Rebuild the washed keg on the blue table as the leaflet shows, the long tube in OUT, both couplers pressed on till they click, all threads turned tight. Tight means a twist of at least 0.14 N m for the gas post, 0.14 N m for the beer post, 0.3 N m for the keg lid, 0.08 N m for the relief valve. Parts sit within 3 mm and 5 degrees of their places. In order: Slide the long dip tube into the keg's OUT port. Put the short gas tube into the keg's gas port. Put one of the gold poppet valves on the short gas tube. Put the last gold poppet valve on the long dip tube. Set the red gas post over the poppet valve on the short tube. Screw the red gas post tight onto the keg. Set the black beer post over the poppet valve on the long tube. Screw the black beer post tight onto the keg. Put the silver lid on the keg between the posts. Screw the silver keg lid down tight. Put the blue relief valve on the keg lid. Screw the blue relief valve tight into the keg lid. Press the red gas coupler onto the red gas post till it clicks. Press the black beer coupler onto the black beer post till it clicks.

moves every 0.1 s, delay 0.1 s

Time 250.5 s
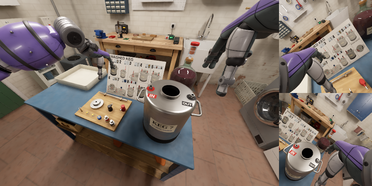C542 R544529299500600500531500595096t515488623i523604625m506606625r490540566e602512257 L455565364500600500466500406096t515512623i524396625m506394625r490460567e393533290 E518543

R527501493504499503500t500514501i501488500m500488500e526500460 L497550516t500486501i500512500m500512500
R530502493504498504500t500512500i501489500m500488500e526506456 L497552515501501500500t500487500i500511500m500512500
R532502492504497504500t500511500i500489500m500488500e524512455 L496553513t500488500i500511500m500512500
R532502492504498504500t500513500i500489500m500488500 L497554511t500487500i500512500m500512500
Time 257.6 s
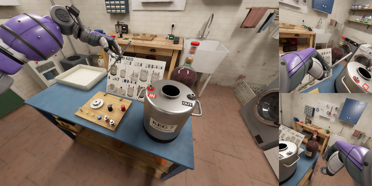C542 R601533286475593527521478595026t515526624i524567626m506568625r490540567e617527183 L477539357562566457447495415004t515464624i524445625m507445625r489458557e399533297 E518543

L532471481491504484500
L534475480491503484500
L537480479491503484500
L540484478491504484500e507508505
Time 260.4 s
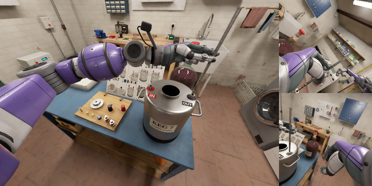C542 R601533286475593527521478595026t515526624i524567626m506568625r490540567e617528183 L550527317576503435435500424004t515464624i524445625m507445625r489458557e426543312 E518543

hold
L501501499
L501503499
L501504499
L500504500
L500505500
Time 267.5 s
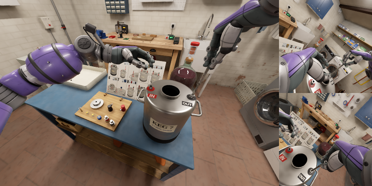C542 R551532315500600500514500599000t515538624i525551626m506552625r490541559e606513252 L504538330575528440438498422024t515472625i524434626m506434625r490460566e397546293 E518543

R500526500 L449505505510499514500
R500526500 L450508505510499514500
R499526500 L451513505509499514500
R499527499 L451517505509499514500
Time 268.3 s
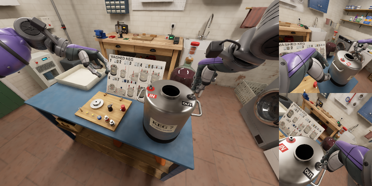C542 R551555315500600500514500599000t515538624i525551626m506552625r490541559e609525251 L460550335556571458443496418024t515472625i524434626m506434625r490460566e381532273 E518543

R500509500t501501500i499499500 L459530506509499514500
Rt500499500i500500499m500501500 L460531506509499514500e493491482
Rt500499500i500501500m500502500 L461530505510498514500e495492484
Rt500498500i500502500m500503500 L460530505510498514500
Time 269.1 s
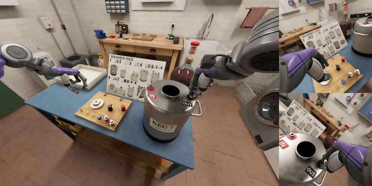C542 R551559315500600500514500599006t515534625i525555626m506557625r490541559e610527251 L423578340523596484448498415024t515472625i524434626m506434625r490460566e377523258 E518543

R500495500i499507499m500504500r500499505e500493499 L467538504510498514500
R500489500i498499500e500491499 L474542503509498513500
R500487502i499496500m500499500r500500502 L481545502506499509500
R500489505 L488545502
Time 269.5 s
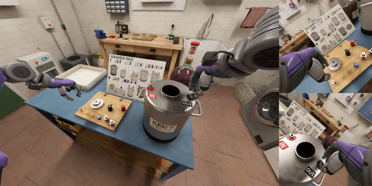C542 R551557315500600500514500599022t515529625i524567625m506565625r490540565e610525250 L408595343503600498451500413024t515472625i524434626m506434625r490460566e376521256 E518543

R501494508 L494538501
R502499511 L498529500
R502505509 L500515500
R501510505
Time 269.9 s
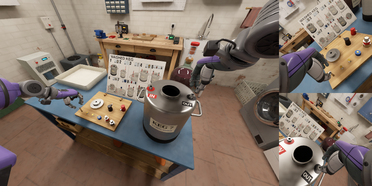C542 R551554319500600500514500599020t515529625i524564625m506564625r490540566e608524252 L404612343500600500451500413024t515472625i524434626m506434625r490460566e377526261 E518543

R500512502
R500509501
R501496500 L500500500
R502481498
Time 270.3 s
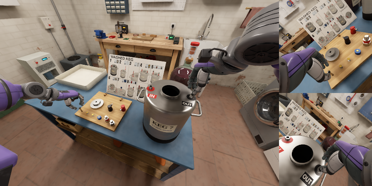C542 R551558320500600500514500599020t515529625i524564625m506564625r490540566e608525252 L404612343500600500451500413024t515472625i524434626m506434625r490460566e377526261 E518543

R508469494502500502500
R516465489503500503500
R527470481504501504500
R535479475505501505500
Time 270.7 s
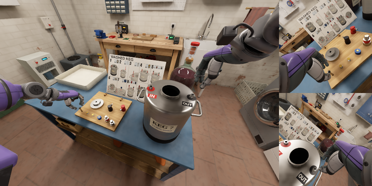C542 R556545316497600503514497599020t515529625i524564625m506564625r490540566e613522244 L404612343500600500451500413024t515472625i524434626m506434625r490460566e377526261 E518543

R540487472506501506500
R541491471506501506500
R542492471506501506500
R542491471506501506500
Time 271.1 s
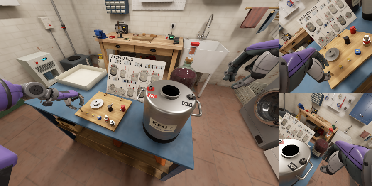C542 R571540306490599511516491598020t515529625i524564625m506564625r490540566e620525226 L404612343500600500451500413024t515472625i524434626m506434625r490460566e377526261 E518543

R541491471506500506500
R540492472506500506500
R537493474505501506500
R534493477504501505500
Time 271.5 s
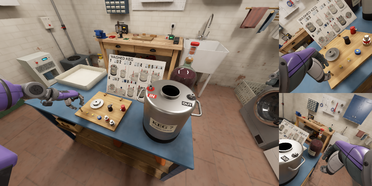C542 R591535293480596522519482597020t515529625i524564625m506564625r490540566e620528193 L404612343500600500451500413024t515472625i524434626m506434625r490460566e377526261 E518543

R525495483503501504500
R518497488503501503500
R509499494
hold
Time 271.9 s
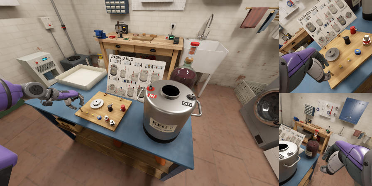C542 R600533286475593526521479595020t515529625i524564625m506564625r490540566e618528184 L404612343500600500451500413024t515472625i524434626m506434625r490460566e377526261 E518543

hold
hold
hold
hold
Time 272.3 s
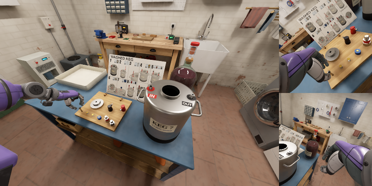C542 R601533286475593526521479595020t515529625i524564625m506564625r490540566e617528183 L404612343500600500451500413024t515472625i524434626m506434625r490460566e377526261 E518543

hold
hold
hold
hold
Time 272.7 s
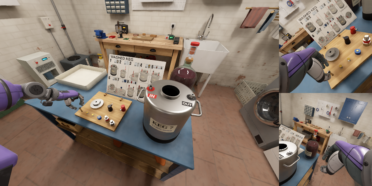C542 R601533286475593526521479595020t515529625i524564625m506564625r490540566e617528183 L404612343500600500451500413024t515472625i524434626m506434625r490460566e377526261 E518543

hold
hold
hold
hold
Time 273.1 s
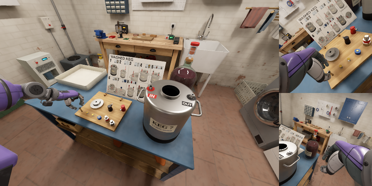C542 R601533286475593526521479595020t515529625i524564625m506564625r490540566e617528183 L404612343500600500451500413024t515472625i524434626m506434625r490460566e377526261 E518543

hold
hold
hold
hold
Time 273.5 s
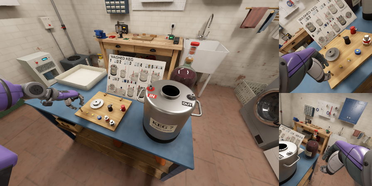C542 R601533286475593526521479595020t515529625i524564625m506564625r490540566e617528183 L404612343500600500451500413024t515472625i524434626m506434625r490460566e377526261 E518543

hold
hold
hold
hold
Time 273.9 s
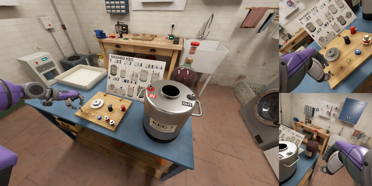C542 R601533286475593526521479595020t515529625i524564625m506564625r490540566e617528183 L404612343500600500451500413024t515472625i524434626m506434625r490460566e377526261 E518543

hold
hold
hold
L500508500
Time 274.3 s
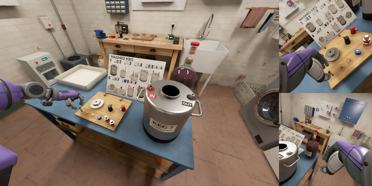C542 R601533286475593526521479595020t515529625i524564625m506564625r490540566e617528183 L404612343500600500451500413024t515472625i524434626m506434625r490460566e377526261 E518543

L500516500
L500518500
L500515500
L500509500
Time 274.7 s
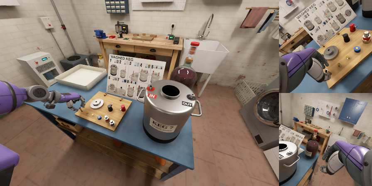C542 R601533286475593526521479595020t515529625i524564625m506564625r490540566e617528183 L404617343500600500451500413024t515472625i524434626m506434625r490460566e377529263 E518543

hold
hold
Lt500496500i500504500m500503500
Lt500494500i500506500m500505500
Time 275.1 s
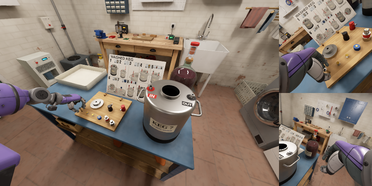C542 R601533286475593526521479595020t515529625i524564625m506564625r490540566e617528183 L404620343500600500451500413024t515472625i524434626m506434625r490460566e378530264 E518543

Li500506500m500505500
Lt500495500i500506500m500505500
Lt500495500i500506500m500505500
Lt500495500i500506500m500505500
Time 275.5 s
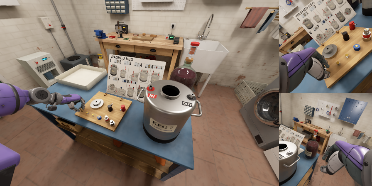C542 R601533286475593526521479595020t515529625i524564625m506564625r490540566e617528183 L404620343500600500451500413008t515465625i524443626m506441625r490460566e378530264 E518543

Lt500495500i500507500m500505500
Lt500495500m500505500
Lt500497499i500503499m500501499
Lt501494498i499503498m500502498r500500499
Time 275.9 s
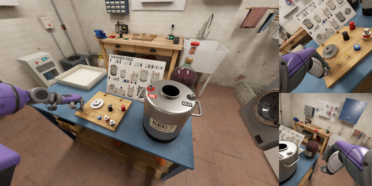C542 R601533286475593526521479595020t515529625i524564625m506564625r490540566e617528183 L404620343500600500451500413000t515462625i524448626m506445626r490460566e378530264 E518543

Lt501492497i499503498m500503498r500500497
L500497500t501493498i500499500m500503499
L500493500t501494498i501496501r500500497
L501488500r500500497
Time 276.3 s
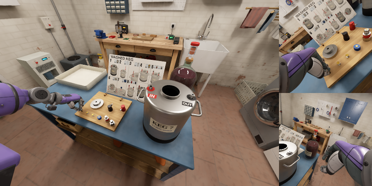C542 R601533286475593526521479595020t515529625i524564625m506564625r490540566e617528183 L404619343500600500451500413000t515461624i523453625m506444626r490460563e378529263 E518543

L501486500m500504498
L500485500
L500487500t500496499m499505498r500499499
L500492500
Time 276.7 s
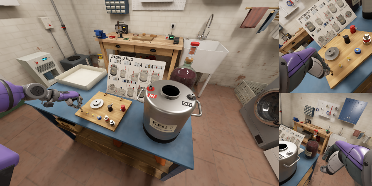C542 R601533286475593526521479595020t515529625i524564625m506564625r490540566e617528183 L404613343500600500451500413000t515460624i523452625m507444626r490460560e377527262 E518543

hold
hold
hold
L500489500
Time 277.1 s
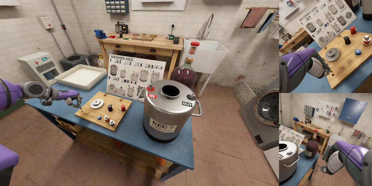C542 R601533286475593526521479595020t515529625i524564625m506564625r490540566e617528183 L404612343500600500451500413000t515461624i523452625m506445625r490459560e377526261 E518543

L501476500
L503464499500502500500t499495498r500500499e498490488
L508458498500504500500e498491487
L517456497501508501500t499494498m500504498e498493488
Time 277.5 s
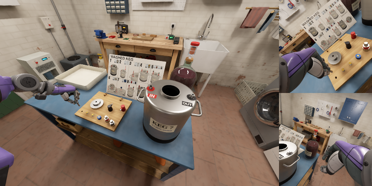C542 R601533286475593526521479595020t515529625i524564625m506564625r490540566e617528184 L406597343500600500449500414000t515460624i523452625m506445625r490459559e376522256 E518543

L526458496501511501500
L534465495501513501500r500499499
L540470494501513501500t500494498m500505497
L543472493500513501500
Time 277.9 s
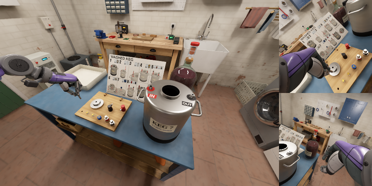C542 R601533286475593526521479595020t515529625i524564625m506564625r490540566e617528183 L420581341498600503434501425000t515460624i523452625m506445625r490458558e376521255 E518543

L543473493500513500500t499494498r500500499
L543473493501513500500
L543472493501513501500
L543472494501512501500
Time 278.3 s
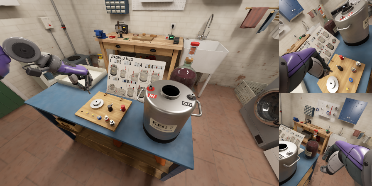C542 R601533286475593526521479595020t515529625i524564625m506564625r490540566e617528183 L437571338498600504422501437000t515460624i523452625m506445625r490458557e377523260 E518543

L542473494501512500500
L543474493500513500500
L544474493501513501500
L545475494501513501500
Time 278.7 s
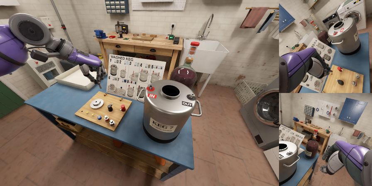C542 R601533286475593526521479595020t515529625i524564625m506564625r490540566e617528183 L455559335497600506412500453000t515460624i523452625m506445625r490458557e381531273 E518543

L545476494501513500500e530512543
L545479494500513500500e534504541
L547481493501513501500
L548485494501512501500
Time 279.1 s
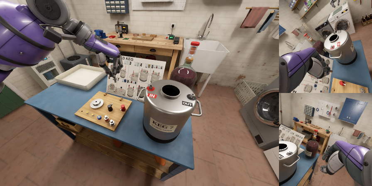C542 R601533286475593526521478595020t515529625i524564625m506564625r490540566e618528184 L475549332497600507404499472000t515460624i523452625m506445625r490458557e394537292 E518543

L549489494501512501500
L550493494501513500500
L549498495501513500500
L546502495501511500500
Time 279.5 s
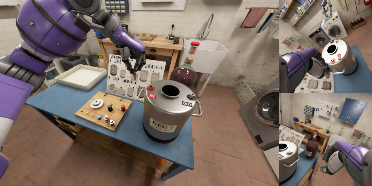C542 R601533286475593526521479595020t515529625i524564625m506564625r490540566e617528183 L497545330497600509400498491000t515460624i523452625m506445625r490458557e413537307 E518543

L539505496501509500500
L524510498501506500500
L510514499
L503510500
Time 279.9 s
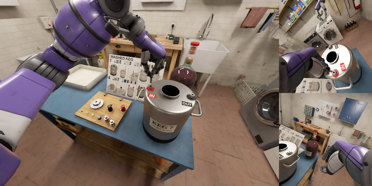C542 R601533286475593526521479595020t515529625i524564625m506564625r490540566e617528183 L511548329497599511400497502000t515460624i523452625m506445625r490458557e427538313 E518543

L500504500
hold
hold
L499501500502500500500
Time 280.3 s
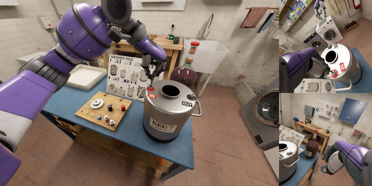C542 R601533286475593526521479595020t515529625i524564625m506564625r490540566e617528183 L511550329498599511400498502000t515460624i523452625m506445625r490458557e427540313 E518543

L499502499504500501500
L500503499
L500503500
L500504500
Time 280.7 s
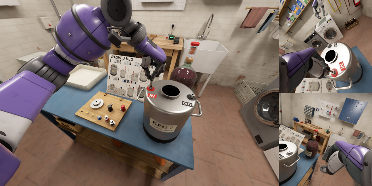C542 R601533286475593526521479595020t515529625i524564625m506564625r490540566e617528183 L511551329497599515400497502000t515460624i523452625m506445625r490458557e427540313 E518543

L500504500
L500504500
L500504500
hold
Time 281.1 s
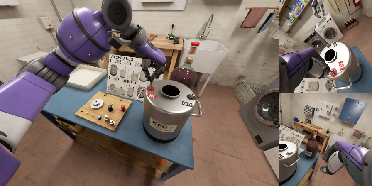C542 R601533286475593526521479595020t515529625i524564625m506564625r490540566e617528183 L511552329497599515400497502000t515460624i523452625m506445625r490458557e426541313 E518543

hold
L500500499501500500500
hold
L500500500
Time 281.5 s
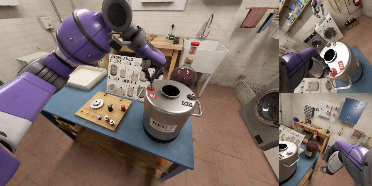C542 R601533286475593526521479595020t515529625i524564625m506564625r490540566e617528183 L511553328497599516400497502000t515460624i523452625m506445625r490458557e426541312 E518543

L500501501
L500504500e497499499
L500508500
L500510500
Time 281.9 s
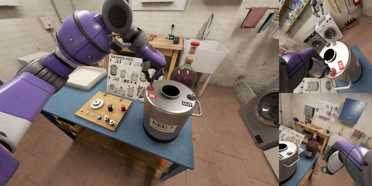C542 R601533286475593526521479595020t515529625i524564625m506564625r490540566e617528183 L511554329497599516400497502000t515460624i523452625m506445625r490458557e425541312 E518543

L500510500
L500510500
L500509500t498495498i500498500m500504498
Lt499498499i500499500m500501499
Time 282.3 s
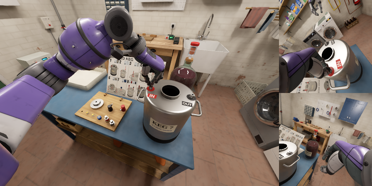C542 R601533286475593526521479595020t515529625i524564625m506564625r490540566e617528183 L511558329497599516400497502000t515460624i523452625m506445625r490458557e424543312 E518543

L500502501t500501500m500499500
Lt501501500i500497501m500499500
Lt501501500i501496501m500498500
Lt500502500i501494501m500497500
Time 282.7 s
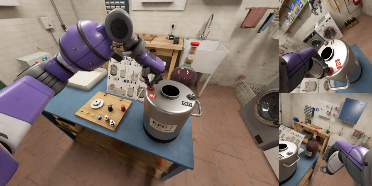C542 R601533286475593526521479595020t515529625i524564625m506564625r490540566e617528184 L511559329497599516400497502000t514462624i522453624m506444625r490458557e424544312 E518543

Lt500506500i501489501m500494500r500500501
Lt500509500i501480500m500491500r500501505
Lt501506500i502477499m500494500r500502506
L500502501i501477498m500498500r500501505
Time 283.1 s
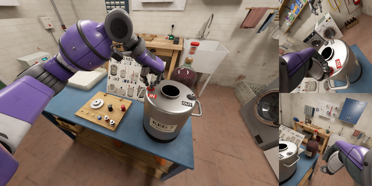C542 R601533286475593526521479595020t515529625i524564625m506564625r490540566e617528184 L511559329497599516400497502015t515469624i523442624m506436625r490459560e424544312 E518543

L500499500t500501500i500494500r500501504
L500494499i500504501
L501489500i500508502r500500502
L503488500
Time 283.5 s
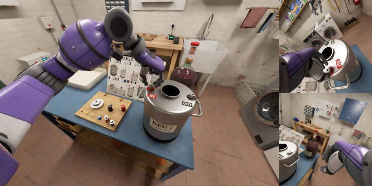C542 R601533286475593526521479595020t515529625i524564625m506564625r490540566e617528183 L511558329497599516400497502022t515470624i524432625m506436625r490460565e424543311 E518543

L505489500
L508493499
L511499499
L510505500
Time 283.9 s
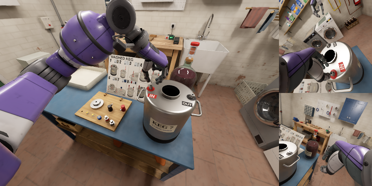C542 R601533286475593526521479595020t515529625i524564625m506564625r490540566e617528183 L514554328497599516400497502020t515471624i524436625m506436625r490460566e427541313 E518543

L507510500
L503512500
L500511500
L499507500
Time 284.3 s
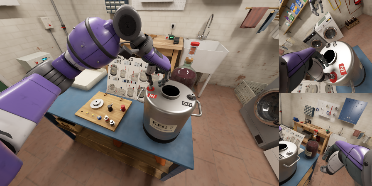C542 R601533286475593526521479595020t515529625i524564625m506564625r490540566e617528183 L516558328497599516400497502020t515471624i524436625m506436625r490460566e429543313 E518543

hold
hold
hold
Lt502501501
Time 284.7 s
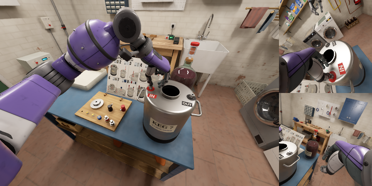C542 R601533286475593526521479595020t515529625i524564625m506564625r490540566e617528183 L516558328497599516400497502020t514470624i524436625m506436625r490460566e429544313 E518543

hold
hold
hold
L499491500499500500500t502502500
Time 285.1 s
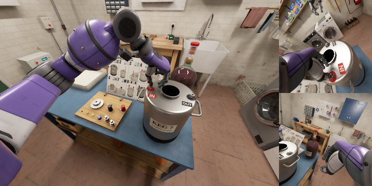C542 R601533286475593526521479595020t515529625i524564625m506564625r490540566e617528183 L516558328497599516400496502020t514470624i524436625m506436625r490460566e429543313 E518543

L494481501499499500500
L479479502499498499500t500501500
L462484504499496499500t499500500
L451493504498495499500
